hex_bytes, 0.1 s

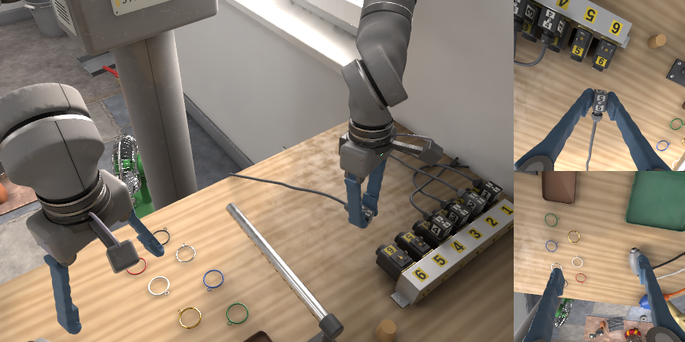R -190 489 290, 0 100 0, -60 0 -80, 124. L 186 563 468, 9 99 -12, -66 -3 -75, 20. Camera 665, 0 70 71, 100 0 0

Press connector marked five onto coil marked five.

8008008008008008000008C77718147D2807892E93
